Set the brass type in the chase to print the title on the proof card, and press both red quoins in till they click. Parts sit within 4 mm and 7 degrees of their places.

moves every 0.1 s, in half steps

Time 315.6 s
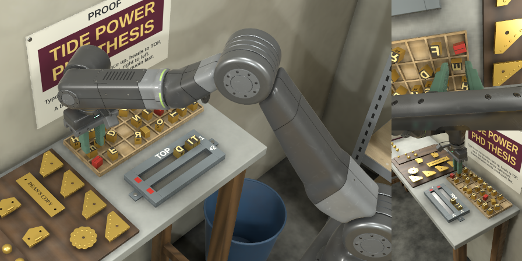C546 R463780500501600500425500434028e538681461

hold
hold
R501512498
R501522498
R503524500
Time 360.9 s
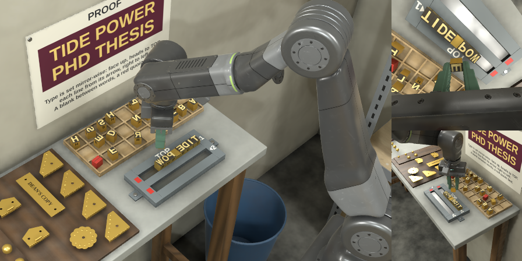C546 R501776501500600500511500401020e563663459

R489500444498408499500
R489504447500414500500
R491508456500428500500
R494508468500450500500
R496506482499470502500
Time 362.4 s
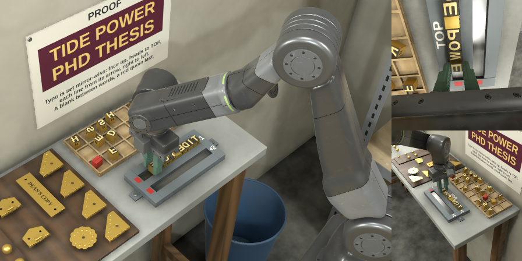C546 R498785489500600500570500429020e559665455

R508508503
hold
R504500501500500500500
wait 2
R503498500500500500510
R503498500500500500508
hold
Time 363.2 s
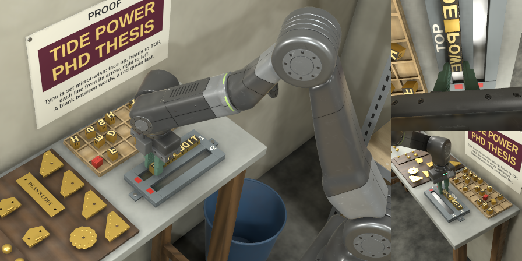C546 R499785490500600500570500429020e559665455

hold
hold
hold
R501496498
R501482498
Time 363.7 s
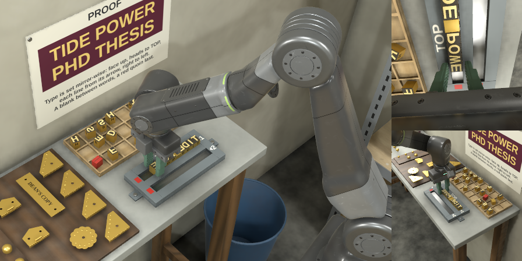C546 R499785490500600500570500429028e559665455

R502470501500502500500
R496470512500510500500
R488480526500520500500
R477486550500538500500
R468488573500556500500
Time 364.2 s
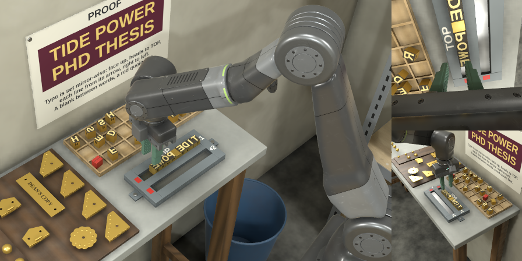C546 R496779496500600500558500419028e559665457

R462498581500564500500
R464506578500560500500
R473508560502546501500
R484504538502530501500
R494502515502514501500
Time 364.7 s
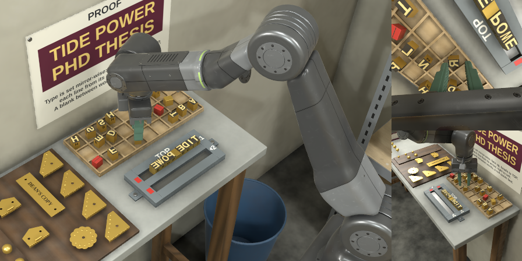C546 R488780513500600500515500401028e551672467

hold
R501498498500500500500
hold
hold
R503512500
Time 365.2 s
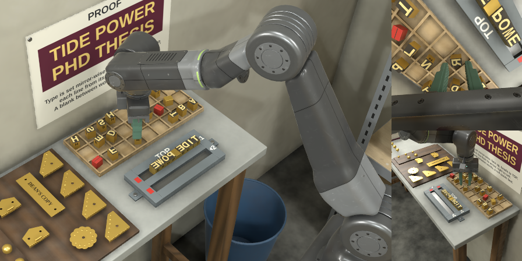C546 R487780514500600500514500401028e551672467

R503524500500502500500
R501524498
R501516498
R501508498
hold
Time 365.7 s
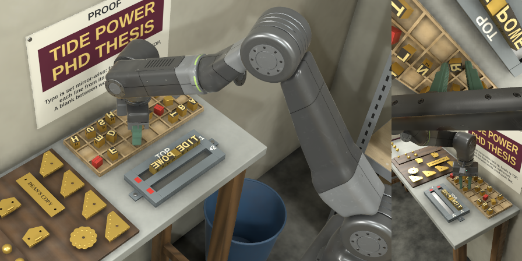C546 R487785513500600500513500401028e549674468

hold
hold
R503498500500500500472
hold
hold
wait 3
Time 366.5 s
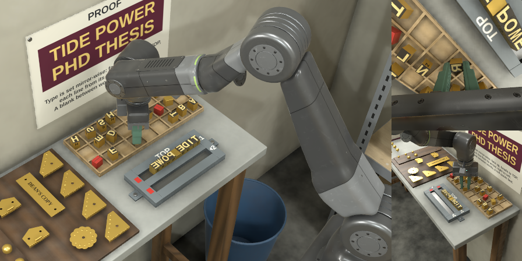C546 R488785513500600500513500401020e549674468

R502486501
R502464501
R503456492500494500500
R508466479500486500500
R513478455500470500500
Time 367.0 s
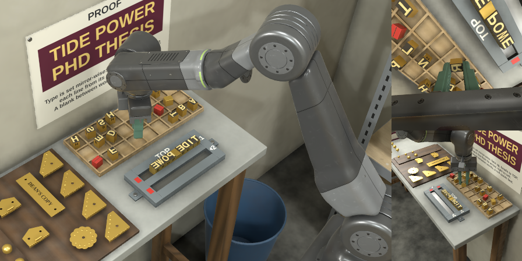C546 R488778511500600500520500402020e552671466

R521482428500452500500
R527492410500440500500
R530502405500436500500
R527508420499444502500
R519508444499460502500
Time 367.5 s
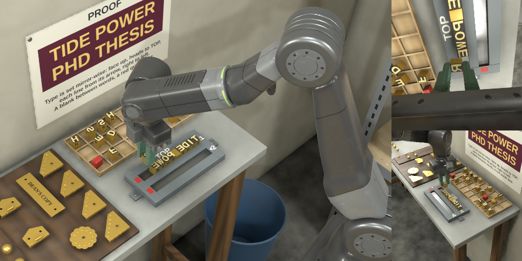C546 R495778489500600500566500425020e560664454

R511506468498478499500
hold
hold
hold
hold
R503512500
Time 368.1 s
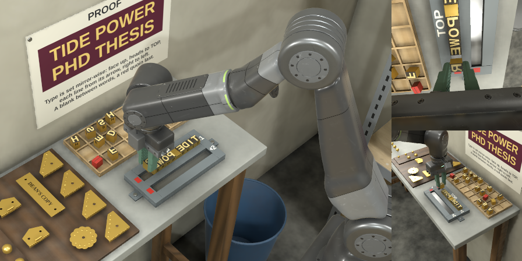C546 R495778487500600500570500429020e561663453

R503526500
R503530500
R503522500
R506514502
R508508503
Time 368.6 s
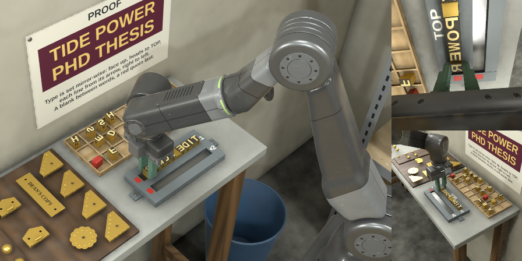C546 R496785487500600500570500429020e557665454

hold
R504500501
hold
hold
R503498500500500500510
R503498500500500500508
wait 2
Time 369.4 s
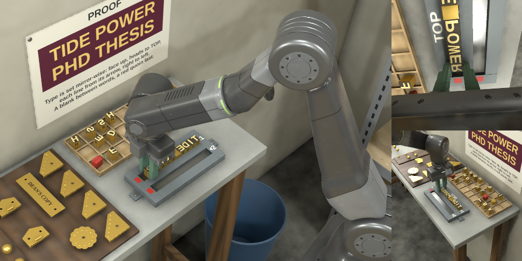C546 R496785487500600500570500429028e557665454

hold
hold
R502496501
R503482500
R502470501
R499470512500510503500
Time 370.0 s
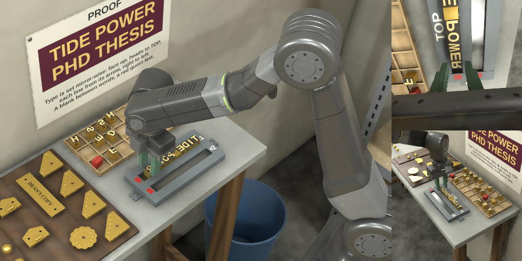C546 R496781488500600500570500428028e559664454

R495480526498524503500
R489486549496546505500
R484488568495564506500
R481492586497576508500
R480496594497584510500
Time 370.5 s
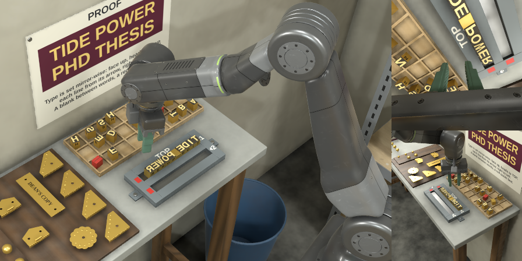C546 R492779504494600498523500403028e558666461

R478498600499588512500
R478498600502590511500
R478498600504590511500
R479498599506588509500
R482502591506582509500
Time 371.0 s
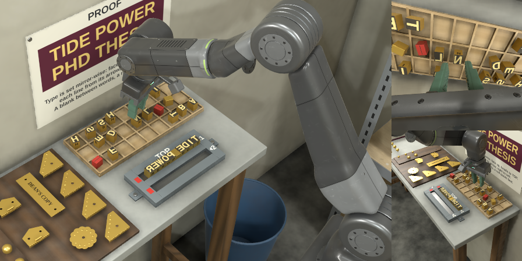C546 R486778531487599509445500417028e554672472

R485508581507572508500
R490506560506552505500
R494502538505534504500
R498498519503518502500
hold
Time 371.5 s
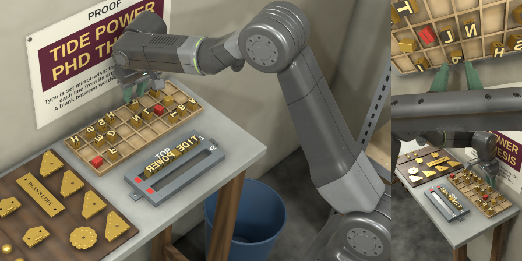C546 R483780543488598517419500442028e550677477

hold
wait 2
R501512498
R501524496
R501524496
R501516498
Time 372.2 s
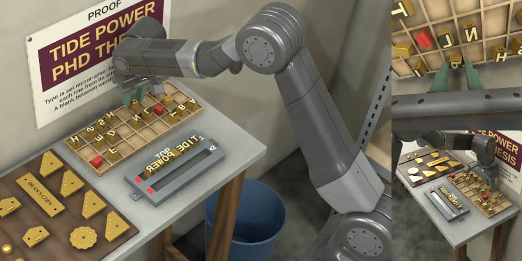C546 R483784543488598517419501441028e548679478

R503508500
hold
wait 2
R501498498500500500472
hold
hold
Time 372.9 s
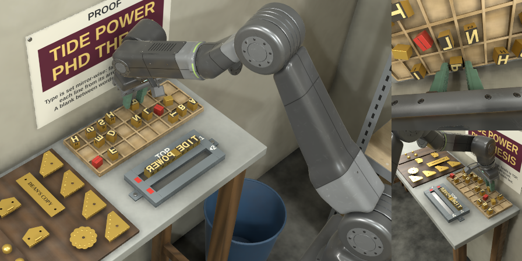C546 R483785543488598517419501441028e548679478

hold
hold
hold
R502486501
R502466501
R506456495499494502500
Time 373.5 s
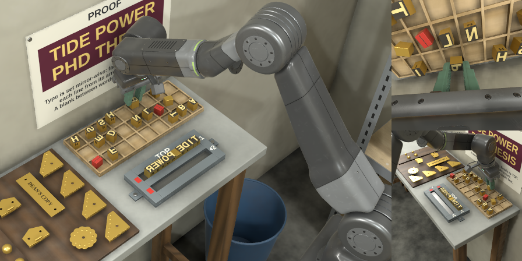C546 R483782543488598517419501441020e549678478

R516464485499484502500
R532476471500466500500
R548484459500446500500
R563488445500430500500
R575494436500418500500
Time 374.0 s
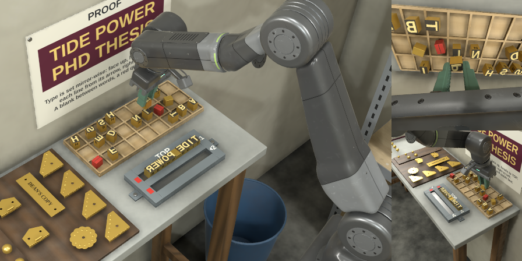C546 R493776534482598511447500415020e559669473

R580496430500412500500
R581498428498410499500
R580498430498410499500
R583500429500410500500
R580502433500414500500
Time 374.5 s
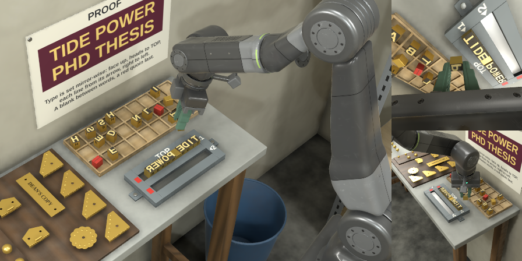C546 R514776516479598495526500403020e575660465

R574506438501422498500
R559508451500436497500
R541508465498454499500
R524506481500474500500
R512502491500490500500
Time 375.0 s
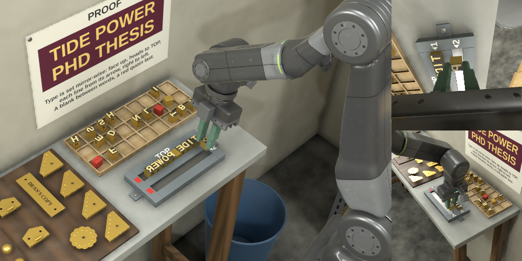C546 R528778505485598485570500428020e581657461

hold
hold
R500514500
R501528498
R501530498
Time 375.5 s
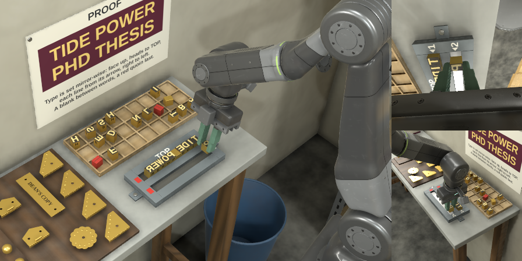C546 R528781504485598485570500429020e579658463

R503522500
R505514504
R506510505
hold
hold
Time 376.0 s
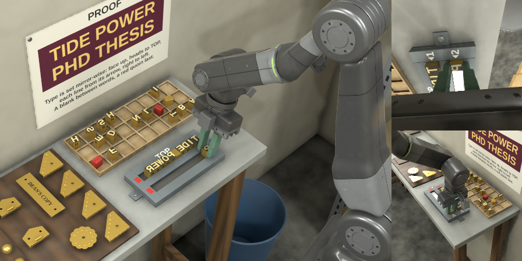C546 R529785505485598485570500429020e577659465

R503500500500500500510
R503500500500500500508
hold
hold
R501496498
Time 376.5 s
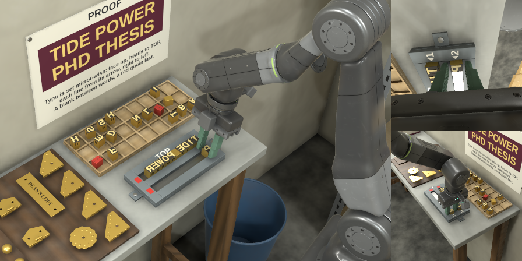C546 R529785505485598485570500429028e577659465

R501482498
R498468499
R486470499502502501500
R470482500503504502500
R443490500503506502500
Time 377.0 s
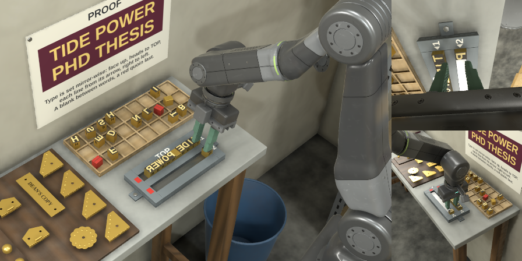C546 R524779505484598487569501427028e579658462

R416490502505508504500
R397494501506512502500
R387496501508514503500
R384498501508512506500
R383498503508512506500
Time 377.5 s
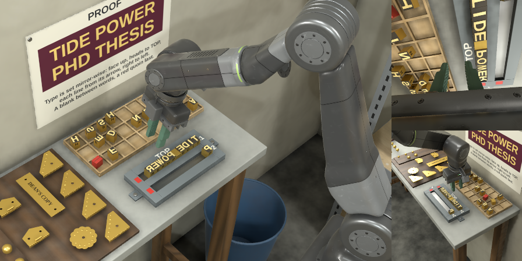C546 R495778506480598494561508421028e566663463

R383498503508514506500
R384498501506514505500
R386498502506512505500
R388500504509512504500
R395502504509512504500
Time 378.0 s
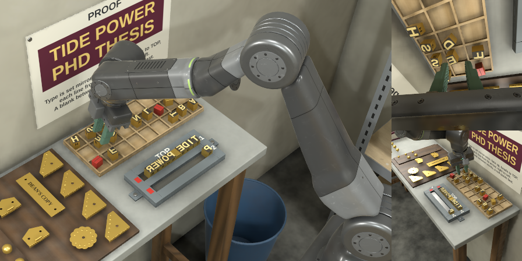C546 R464779507477597504550515415028e548673463

R407502501506512505500
R433502503505508504500
R459500502503504502500
R482498501
hold
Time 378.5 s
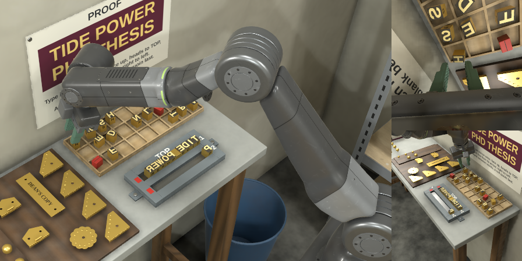C546 R451779507476597508545519413028e538681462

hold
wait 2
R503512500
R504526498
R504530498500498500500
R503520500
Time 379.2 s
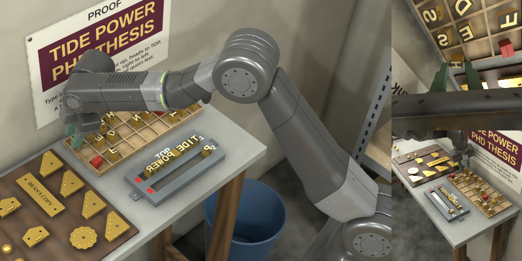C546 R451784507476597508546519413028e537683463

R502508501
hold
R503498500
hold
R503498500500500500472
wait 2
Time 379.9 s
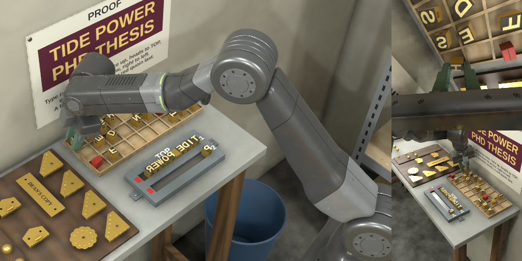C546 R451785507476597508546519413020e536683463

hold
R502496501
R502476501
R503456500
R517458498
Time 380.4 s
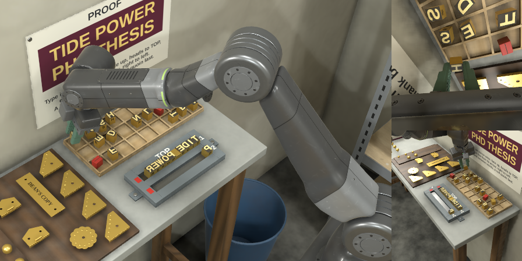C546 R451779507476597508546519413020e538681462

R532474497498496499500
R558482496497494498500
R581486495495492496500
R600490492492488497500
R609496491492488497500
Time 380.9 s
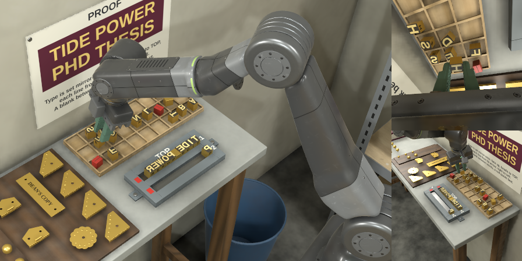C546 R471776505477597502553514416020e550672462

R613498492494488495500
R613498492493488492500
R613498492493488492500
R613500492494486495500
R614500490494486495500
